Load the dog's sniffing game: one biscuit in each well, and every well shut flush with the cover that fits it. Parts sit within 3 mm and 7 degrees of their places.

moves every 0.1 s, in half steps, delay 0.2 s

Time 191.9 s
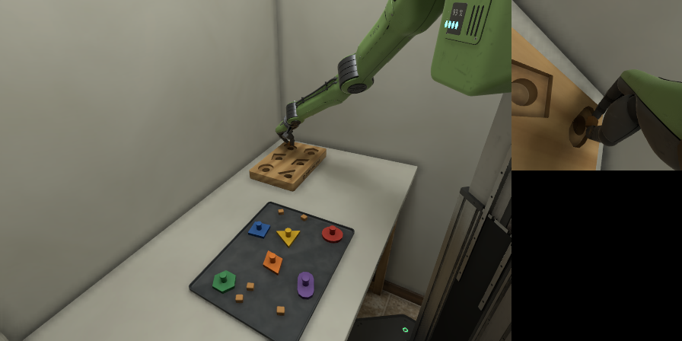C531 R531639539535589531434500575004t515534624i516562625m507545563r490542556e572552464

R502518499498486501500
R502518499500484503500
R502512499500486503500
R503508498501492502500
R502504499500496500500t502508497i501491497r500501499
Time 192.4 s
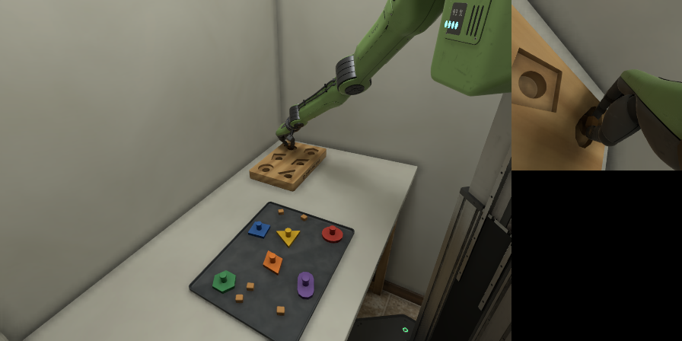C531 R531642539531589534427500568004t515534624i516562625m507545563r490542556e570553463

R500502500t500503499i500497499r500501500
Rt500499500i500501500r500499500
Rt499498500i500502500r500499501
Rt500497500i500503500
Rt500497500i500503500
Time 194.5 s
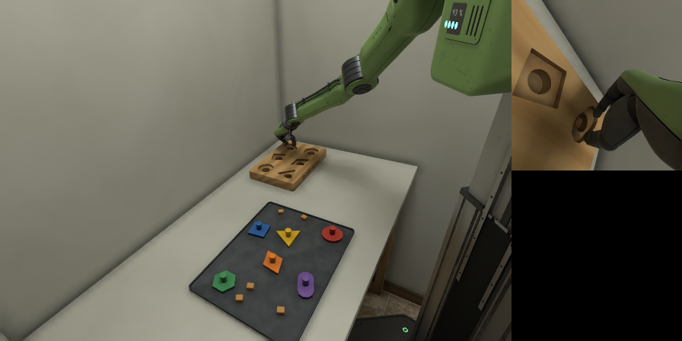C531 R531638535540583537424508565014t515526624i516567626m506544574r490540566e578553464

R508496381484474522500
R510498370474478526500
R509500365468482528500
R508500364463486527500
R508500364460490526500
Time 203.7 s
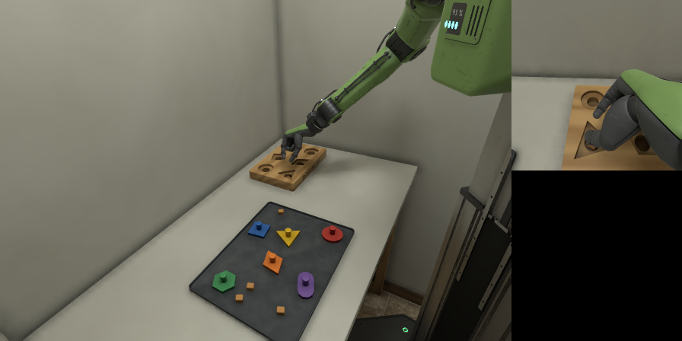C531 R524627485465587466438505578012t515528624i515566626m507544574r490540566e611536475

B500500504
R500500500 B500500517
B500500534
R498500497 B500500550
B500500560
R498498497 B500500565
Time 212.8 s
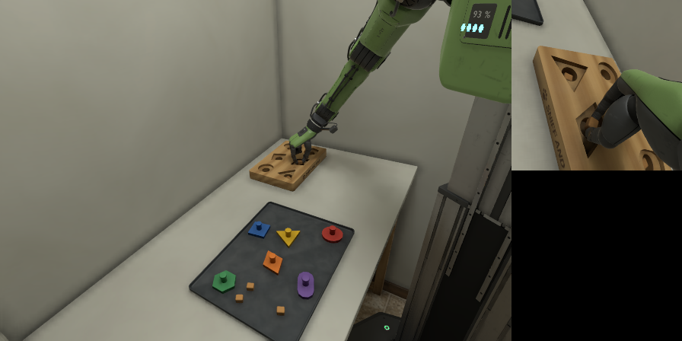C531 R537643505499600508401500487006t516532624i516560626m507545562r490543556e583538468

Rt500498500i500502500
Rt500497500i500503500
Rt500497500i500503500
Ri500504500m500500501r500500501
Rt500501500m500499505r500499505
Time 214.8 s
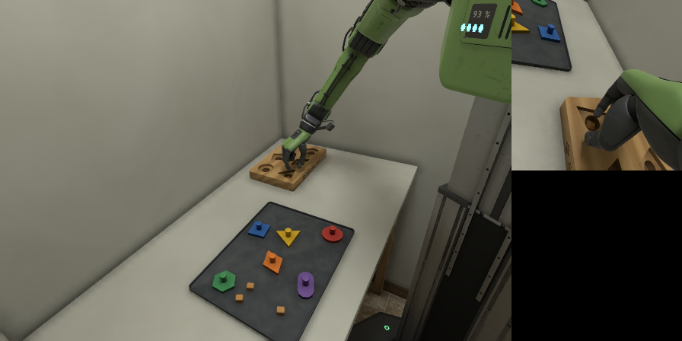C531 R528637481497600493407495464014t515527624i515567625m507544574r490540566e582530473

R457498375490498510500
R457498375490504510500
R459498374491510511500
R459500374490514510500
R457500375489520508500
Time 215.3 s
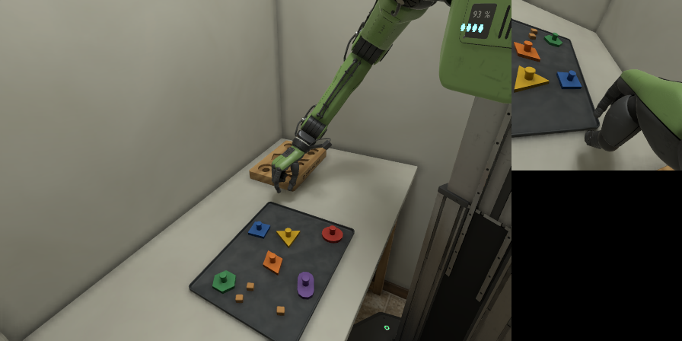C531 R516637446488598483409483463013t515527624i515567625m507543574r490540566e584534471

R457500375487524507500
R457500375487526502500
R457502375486528498500
R455502375487528492500
R456504377489526488500
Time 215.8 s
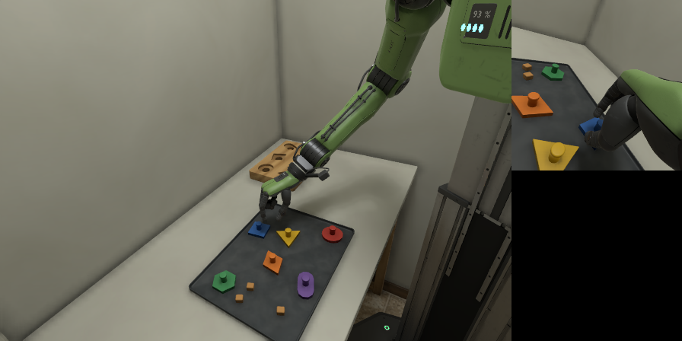C531 R504637411479595476404475486013t515527624i515567625m507543574r490540566e592554454

R457506381488522484500
R463508394492516481500
R469510412494510482500
R478512435496506483500
R487512458498504487500
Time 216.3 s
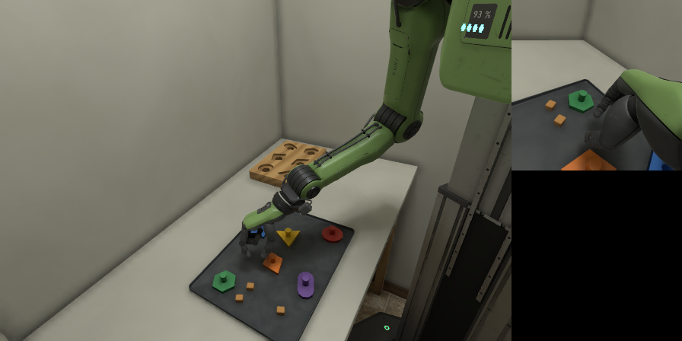C531 R492639378488595470401490509013t515527624i515567625m507543574r490540566e587574419

R495508479500502493500
hold
hold
hold
hold
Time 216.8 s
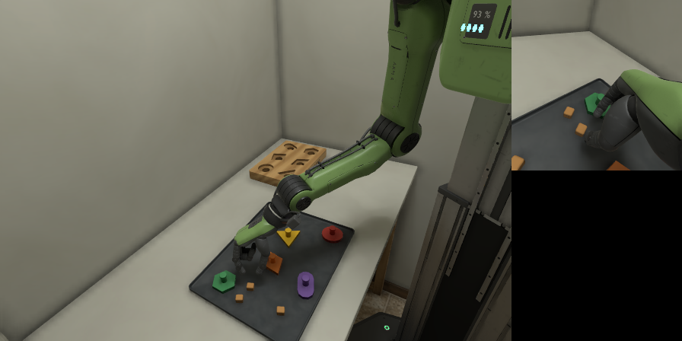C531 R490640372493595470401496511013t515527624i515567625m507543574r490540566e583576412

hold
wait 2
R497514495499502498500
R492528486498504497500
R492530481498502497500
R495528486498500497500
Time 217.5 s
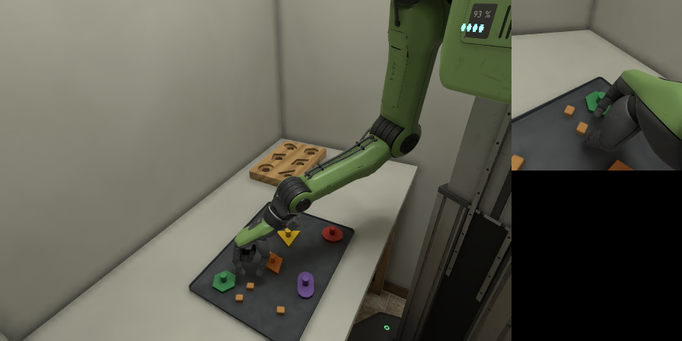C531 R490643371494595469401497511013t515527624i515567625m507543574r490540566e583576412

R499522491
R500516497500500497500
hold
R499502498
Rt500504500i500497500
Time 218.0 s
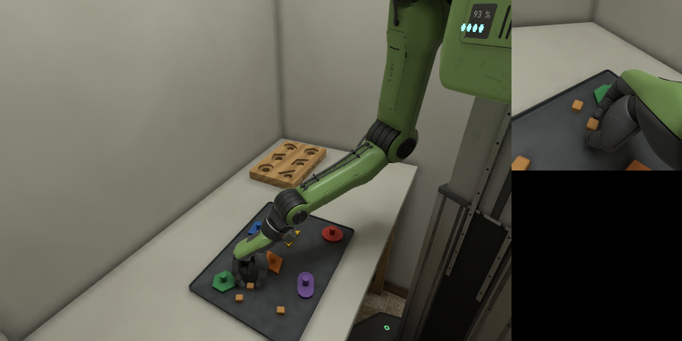C531 R489649368496595468401500512013t515527624i515567625m507543574r490540566e579577408

Ri500496500
Rt500504500i500496500
Rt500504500i500496500
Ri500496500
Rt500499500i500499500
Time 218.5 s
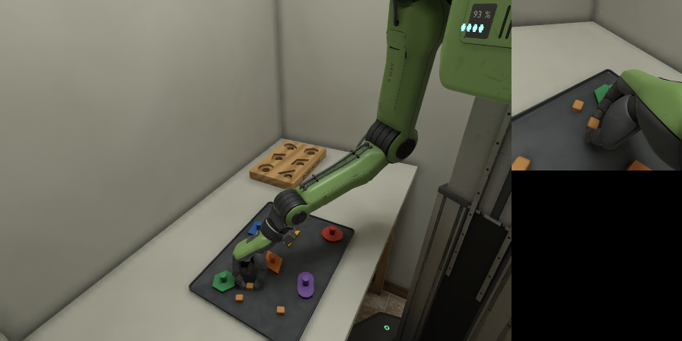C531 R489649368496595468401500512007t515531624i515563625m507543574r490540566e579577407

Rt501503499i501496499
Rt501508497i501492497m500500497r500500497
Rt501512497i501490497
Rm500500497r500500497
Rm500500497r500500497
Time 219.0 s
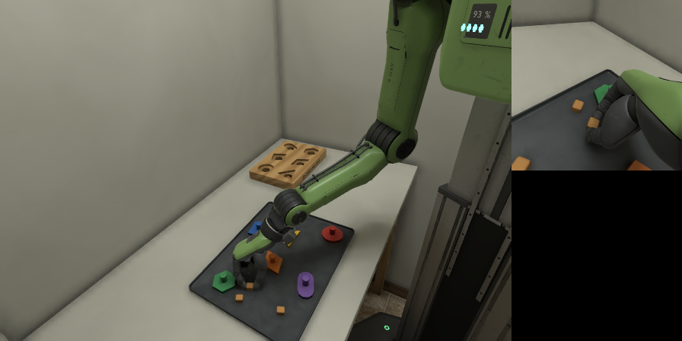C531 R489649368496595468401500512005t515532624i515561625m507543572r490540564e579577407

Ri502490497m500500497
Rm500500497r500500497
R500496500500500503500
R501482502497500507500m500500497r500501497
R503468508495500511500
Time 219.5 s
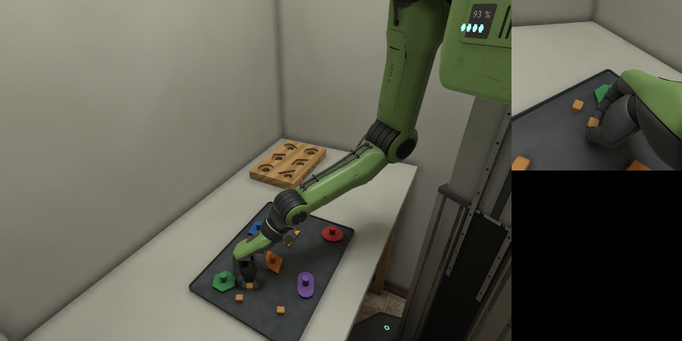C531 R489649368496595468401500512004t515533624i516561625m507544568r490540560e579577407

R510464535496502515500m500500497r500501498
R517464564496502518500
R520470594496502518500
R523478614496500515500m500501498r500501499
R524486623498496511500
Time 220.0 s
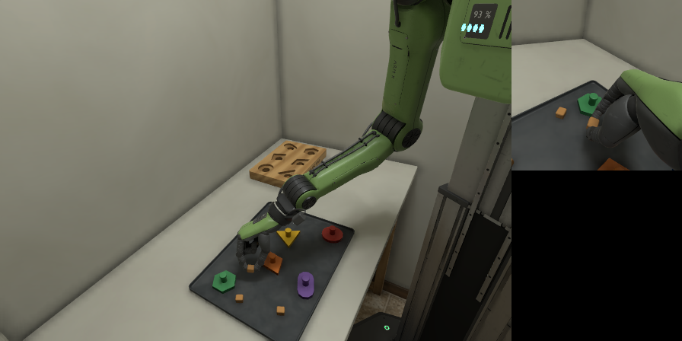C531 R491640378484592465402487513004t515533624i516561625m507544564r490542557e585575417

R523490624500494507500
R521492625500494503500
R521496625502494499500
R520498624503496493500
R518500625501498492500
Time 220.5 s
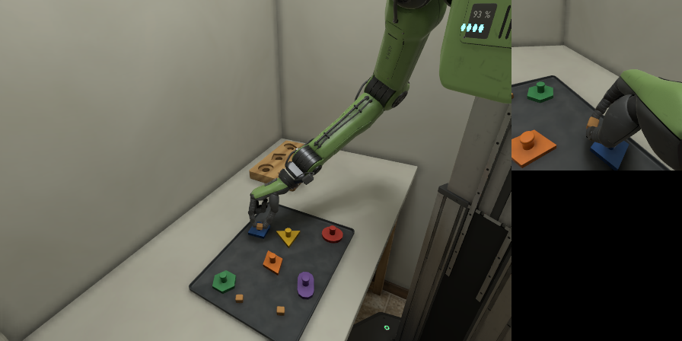C531 R497636412478590463402480509005t515533624i516561625m507545562r490542556e589560447

R519502626502502489500
R521502625501506487500
R521500625500512486500
R523500624500518486500
R523502624500522486500
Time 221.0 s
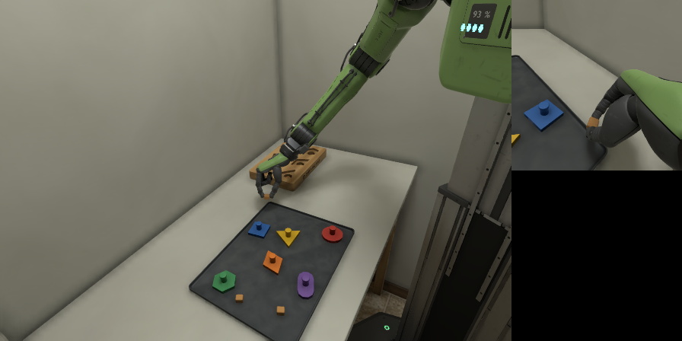C531 R503636447487592463401491510005t515533624i516561625m507545562r490542556e582542466

R524502626501528487500
R524502626499534488500
R523502624500538493500
R523504621501544494500
R523504619502548496500
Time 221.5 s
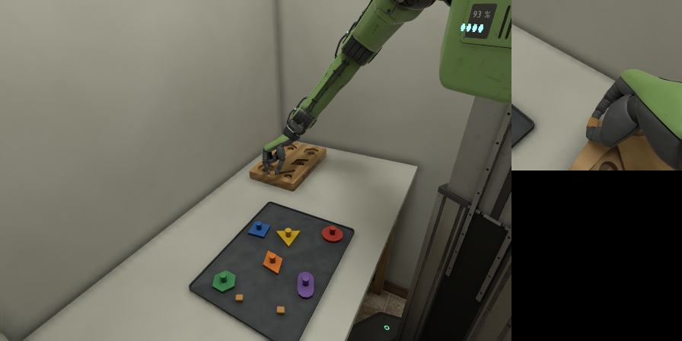C531 R510636481490593465406503535005t515533624i516561625m507545562r490542556e577534471

R522506610504550499500t502509497r500501500
R520508596506548501500
R516508577507542503500
R512508558507534503500
R508508539506526501500
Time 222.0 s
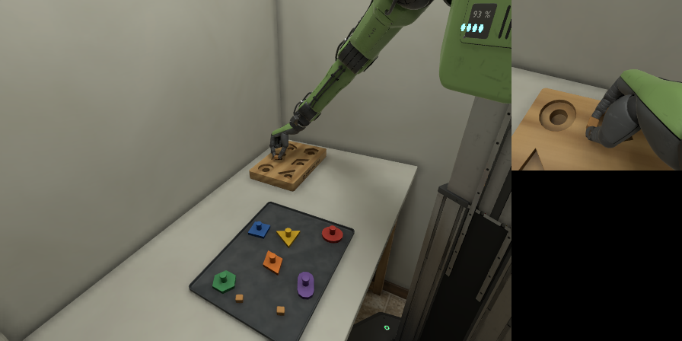C531 R516637511477594474431503572005t516533624i516561625m507545562r490543556e575539468

R506508523503518500500
R503506510503510500500
hold
hold
hold
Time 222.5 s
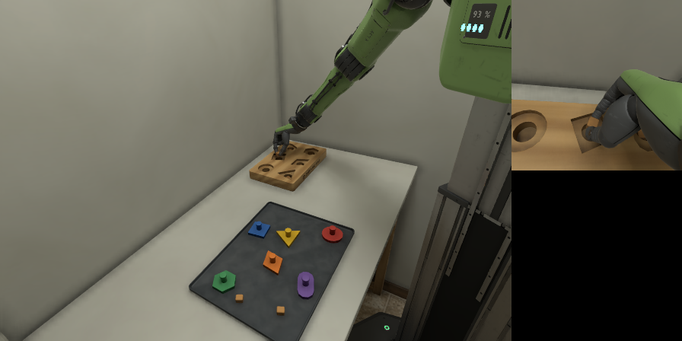C531 R517639519472594482445500583005t516533624i516561625m507545562r490543556e572543465

hold
R502510499500506500500
R503518500501512502500
R503518500501514502500
R500514500502510499500
R499508498502506499500
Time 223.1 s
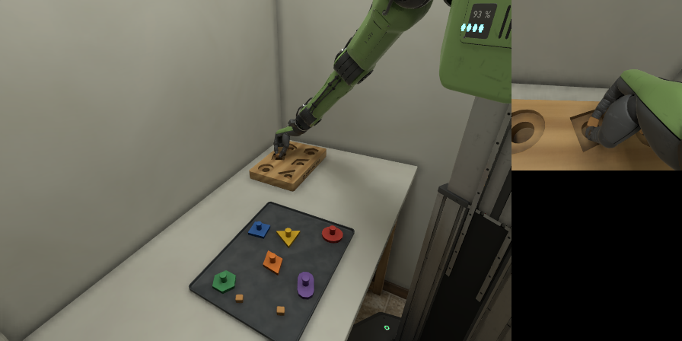C531 R518642520471594484449499586005t516533624i516561625m507545562r490543556e571545463

R500502500500504500500t501507498i501492497
R500500500t500502499i500497499
Rt500499500i500501500
Rt500498500i500502500
Ri500502500
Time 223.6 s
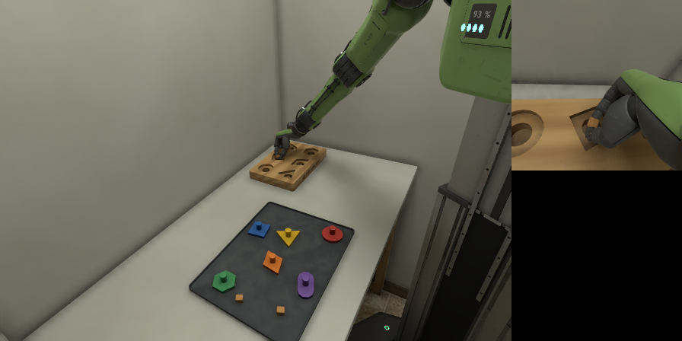C531 R518643520470594485454499589007t516532624i516562625m507545562r490543556e570547462

hold
hold
Rt500499500i500501500m500499505r500498504
Rm500499506r500497506
Rt499498500i499501500m499501507r500497507
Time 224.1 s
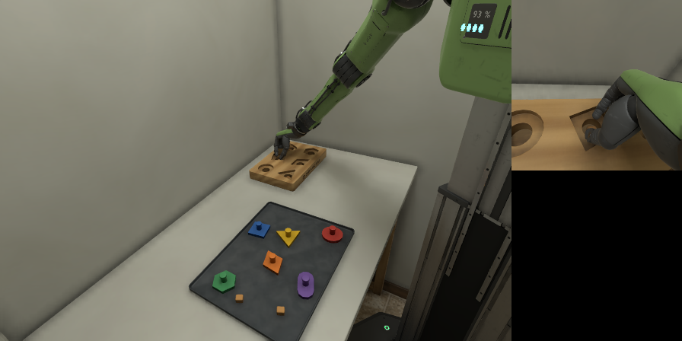C531 R518643520470594485454499589009t516530624i516564625m507545563r490543556e570547462

R500496500500498500500m499500505r500499505
R500486500498492501500m500500505r500500504
R498478497498482501500m500499504
R496476481497474500500m500500502
R490480458494466499500t500498500i500502500m500500501
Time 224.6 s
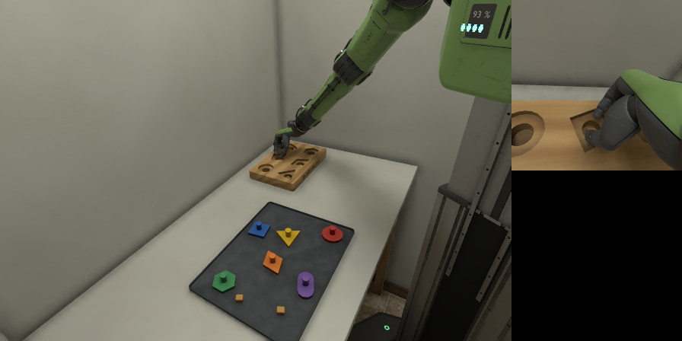C531 R517641520470594483450500586011t515529624i515565625m506544572r490540565e570546463

R483486431493456497500
R479492409496450498500i500501500
R476494394499448498500
R473494384500450500500
R472494375500452503500
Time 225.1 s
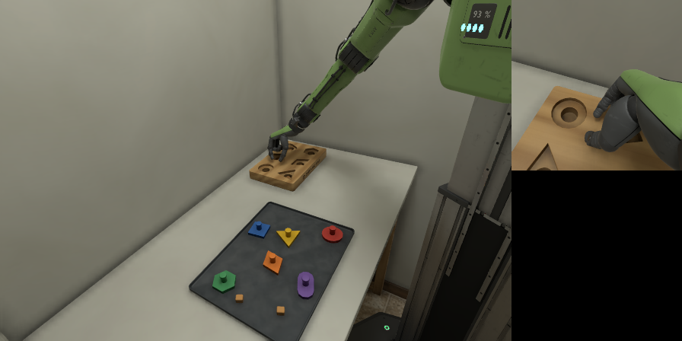C531 R513638502481594470421503561013t515527624i515567625m506543574r490540566e575539468

R471494371502454506500
R473496369503460508500
R473498369503468510500
R473498369502474513500
R474498368503478515500
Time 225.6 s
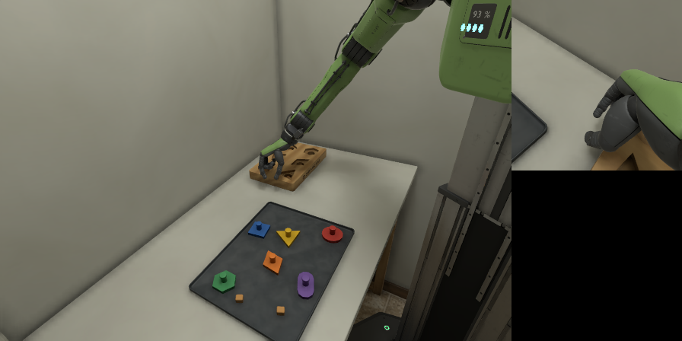C531 R506637468490594467403498523013t515527624i515567625m506543574r490540566e578535470

R476500370503484515500
R474498371500490514500
R474498368501496512500
R476500370501500509500
R474500371500502507500
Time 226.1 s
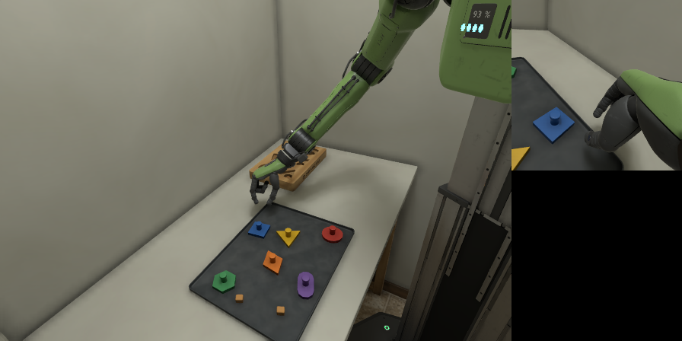C531 R498637432483593468402485508013t515527624i515567625m506543574r490540566e583547462

R473500369500504503500
R473500369499504498500
R473502369499502496500
R474504371500500490500
R475506375502498486500
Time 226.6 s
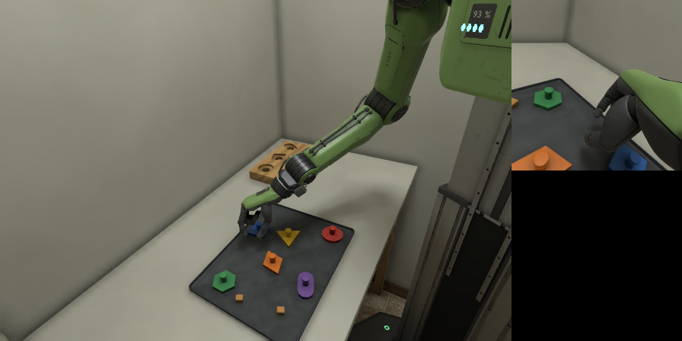C531 R490637396479593469402481511013t515527624i515567625m506543574r490540566e586566438

R478508393504496485500
R481508412504494485500
R486510436503494488500
R492512459503496490500
R499506481
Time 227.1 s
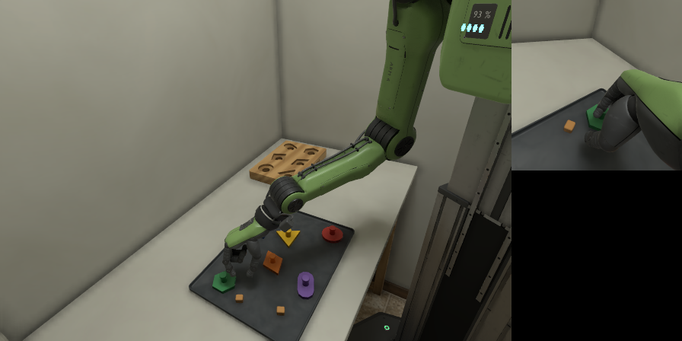C531 R484639367492595471400494507013t515527624i515567625m506543574r490540566e579577410

hold
R502500499500500500500
hold
R498504497
R494516492
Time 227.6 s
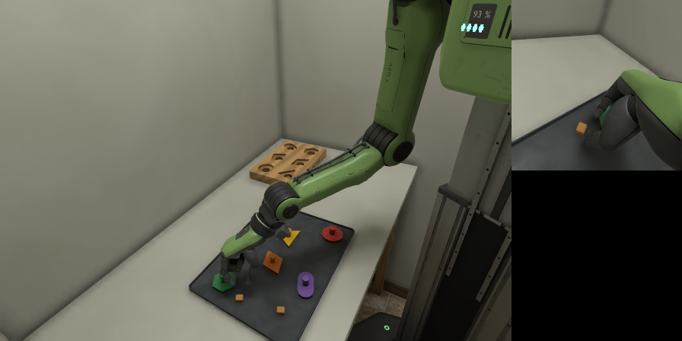C531 R484640364496596472400497505013t515527624i515567625m506543574r490540566e576577405

R491528487500500497500
R492530486500500497500
R496528488500500497500
R500522493
R500514497500500500500
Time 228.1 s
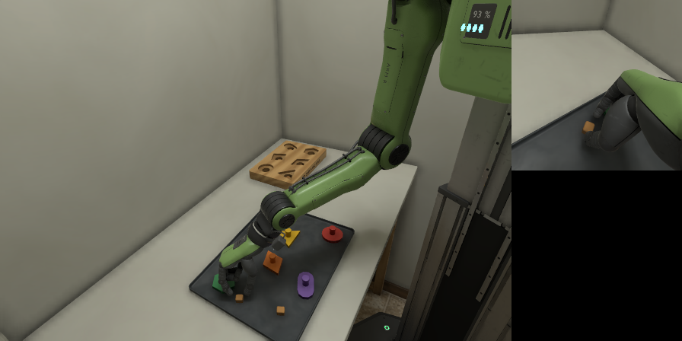C531 R482647361498596472400499505013t515527624i515567625m506543574r490540566e572578401

R502506499
R502500499500500500500
Ri500499500
R500500500t500504500i500496500
hold
Ri500496500
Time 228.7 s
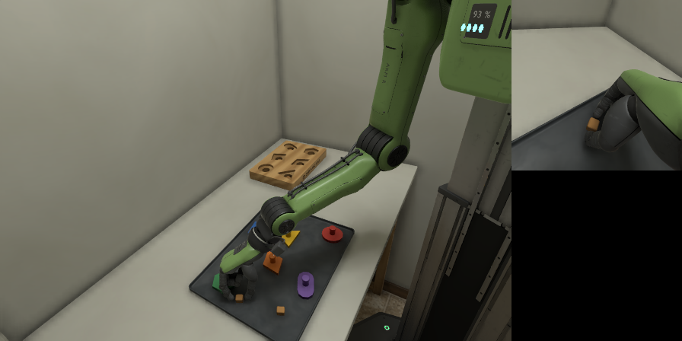C531 R482649360498596471400500505013t515527624i515567625m506543574r490540566e571578400

Rt500503500i500496500
Ri500496500
Rt500499500i500499500
Rt501503499i501496498
Rt501508498i501492497m500500497r500500497
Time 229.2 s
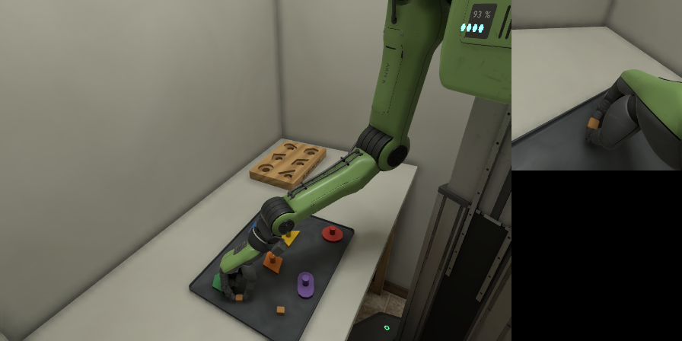C531 R482649360498596471400500505007t515531624i515562626m506543574r490540566e571578400

Rt501511497i501490497
Rm500500497r500500497
Rm500500497r500500497
Rt501510497m500500497
Rm500500497r500500497
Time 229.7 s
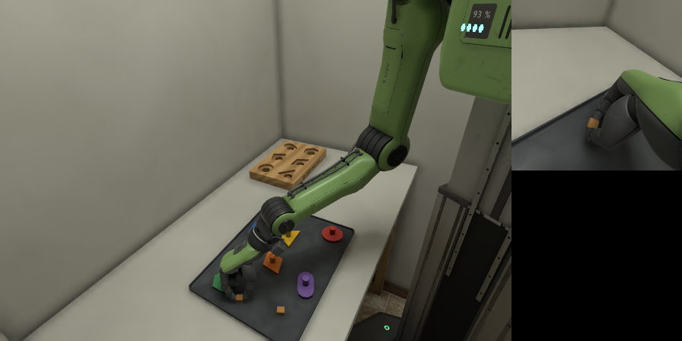C531 R482649360498596471400500505005t515532624i516560625m507544571r490540563e571578400

Rm500500497r500501497
hold
R501488502498500504500m500500497r500501498
R502472503496502508500
R513464525494506509500
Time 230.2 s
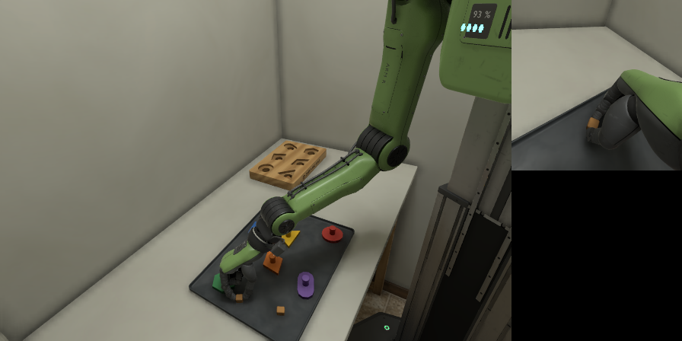C531 R482649360498596471400500505005t515532624i516560625m507544567r490541558e571578400

R524464554493512507500m500501498r500501499
R538470584493516505500
R545478603494518502500
R548484615494518499500
R548488618498516497500
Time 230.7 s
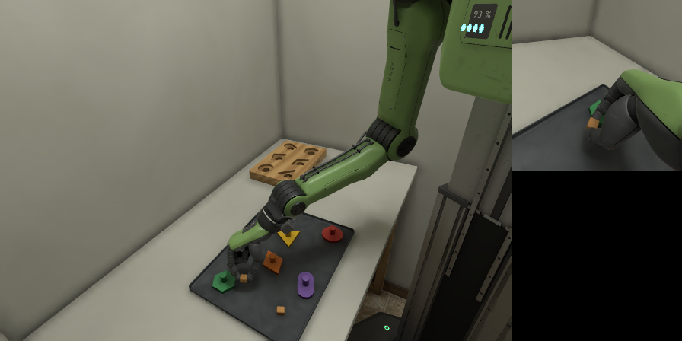C531 R487640371490594467401494513005t515532624i516560625m507545563r490542556e581576412

R549490620500516493500
R548492618500514490500
R547496617503514488500
R547498617504516485500
R546498619506518484500
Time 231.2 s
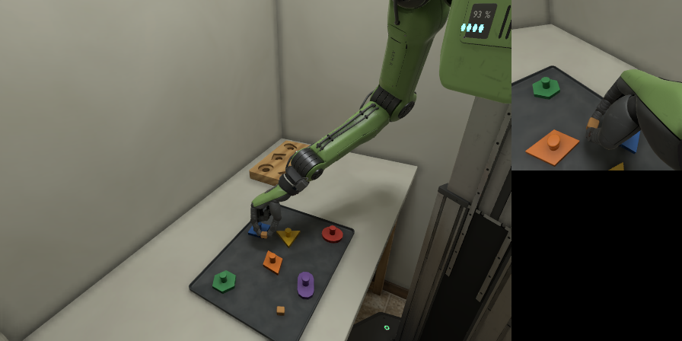C531 R501637403489594467404499528006t515532624i516560625m507545563r490543556e591563442

R546500619506520484500
R548500618507522483500
R547500617507524483500
R547500617508528484500
R549500617510532486500
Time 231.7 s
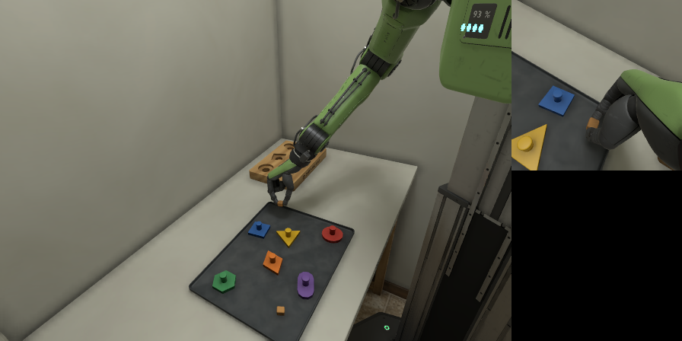C531 R514636436498596472411511544006t515532624i516560625m507545563r490543556e588541466

R549500617511534487500
R549500617510536490500
R551500619508542494500
R552500618509546499500
R552500613508548501500
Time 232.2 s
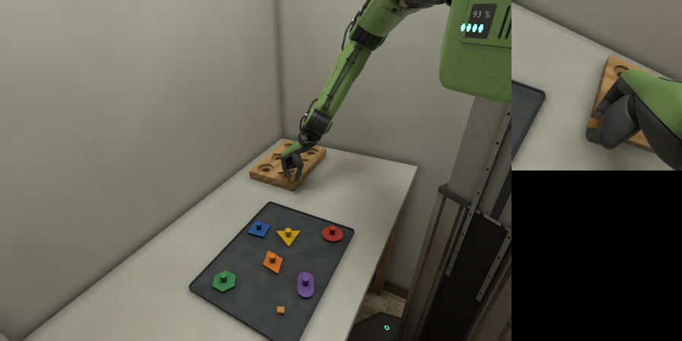C531 R529637472503598480433517572006t515532624i516560625m507545563r490543556e582522476

R550502612507548507500
R549502605507550510500
R545502598509550513500
R544504592510548515500
R541506584509544516500
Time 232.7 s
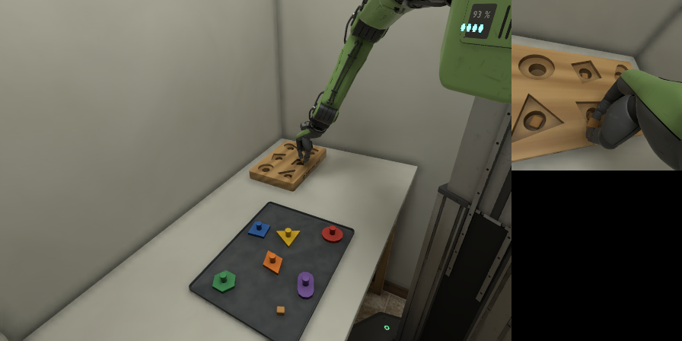C531 R541637500492599486467511594006t515532624i516560625m507545563r490543556e584521476

R534506572509540516500
R526506557508534514500
R516506540505526511500
R510506525506518508500
R505506511503510505500
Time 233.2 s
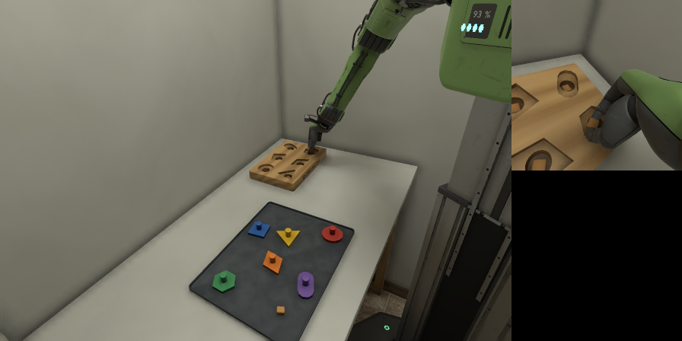C531 R551638522475597500506502600006t515532624i516560625m507545563r490543556e589528473

R502502503501504502500
hold
hold
hold
hold
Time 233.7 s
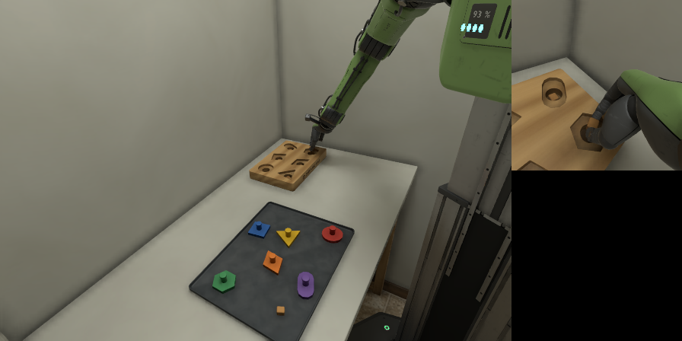C531 R552639526471596505515500599006t515532624i516560625m507545563r490543556e589532471

hold
R499498498
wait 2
R502510499500502500500
R503520498500504500500
R502520499
R502514499500502500500
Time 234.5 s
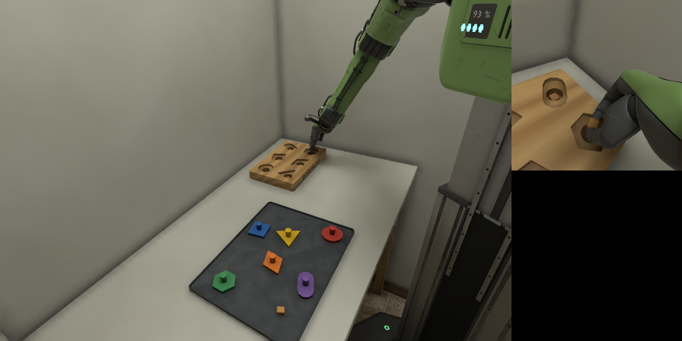C531 R552640526471596505516500599006t515532624i516560625m507545563r490543556e589533471

R500508500
R499504498500502500500t500507499i501493498
Rt500502499i500497499
R502500499t500499500i500501500
Rt500498500i500502500
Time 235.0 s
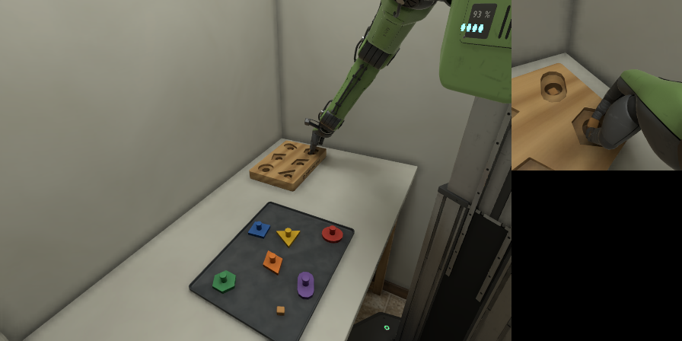C531 R552644526471596506518500598006t515532624i516560625m507545563r490543556e588537468

hold
hold
hold
hold
R500496500
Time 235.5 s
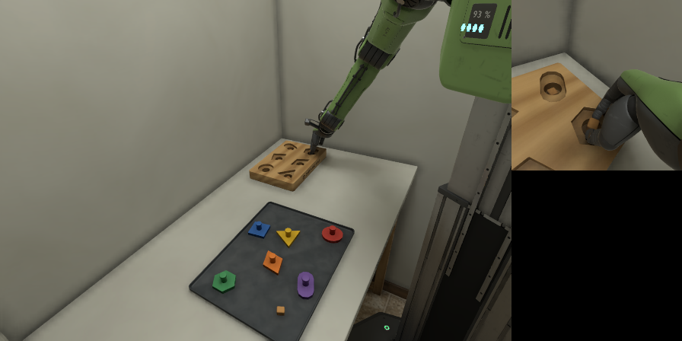C531 R553644526471596506518500598009t515530624i516562625m507545563r490543556e589537468

R500488500e500488500
R500480500e499482498
R499484498
hold
R500500500t500501500
Ri499502500m500500502r500499503
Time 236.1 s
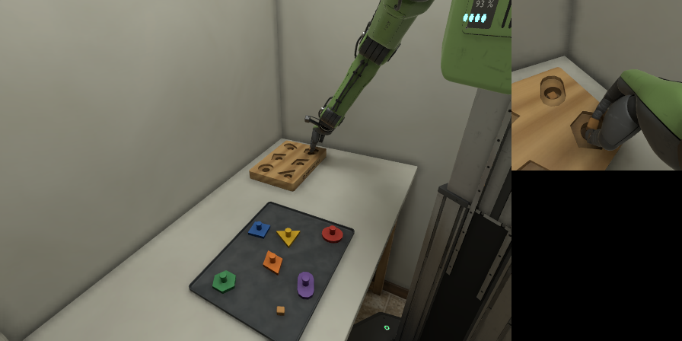C531 R553641525471596506518500598009t515530624i516562625m507545563r490543556e589534468

Rr500499504
Rr500499504
Rt500499500i500501500m500497504r500499504
Rm500499504r500499504
Rr500499504
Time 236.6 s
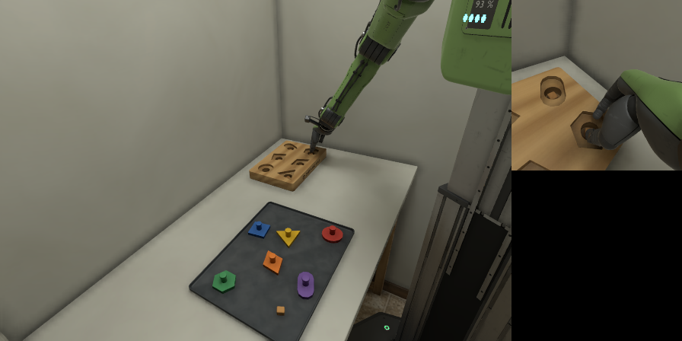C531 R553641526471596506518500598009t515530624i515564625m507545565r490541560e589534468

R500492500m500500502e499492498
R500476500t500499500m499500502r500500502e499478498
R500464500m499500502e499464498
R499460498m500500502e500462500
R499466498m500500502e500468500
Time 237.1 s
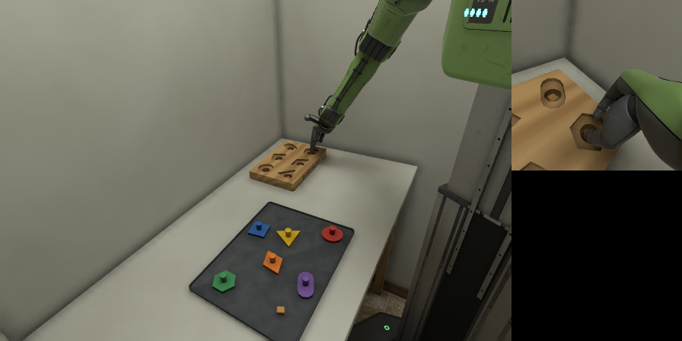C531 R553638526471596506518500598010t515529624i515565625m507543569r490540565e589531468

R500480500m500500502e500482500
Rm500500502
Rm500500502
hold
Rm500501502
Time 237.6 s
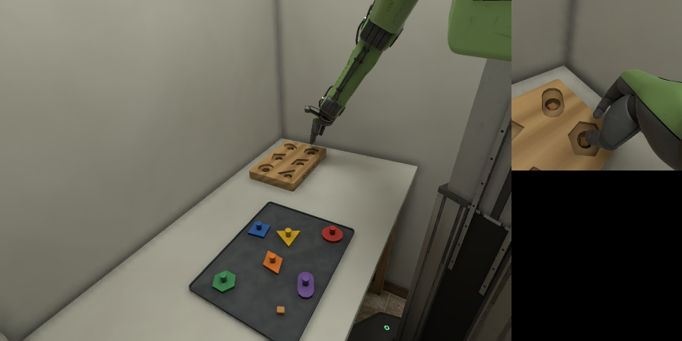C531 R553631526471596506518500598010t515529624i515565625m506543572r490540566e588525468

Rt500498500i500502500m500501501
R497500492499496498500
R494500482497490495500
R491500467494480492500
R486500453490472490500
R479500434487464489500
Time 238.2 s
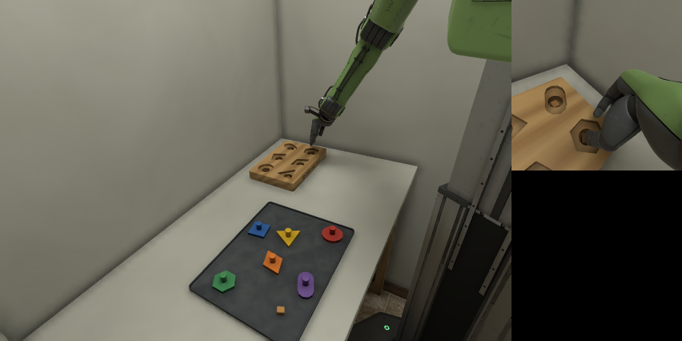C531 R552631524472596504514500599013t515527624i515567625m506544574r490540566e589524468

R475498420488456487500
R472500407486452488500
R472502399486452488500
R469502394486450490500
R470502389487448495500
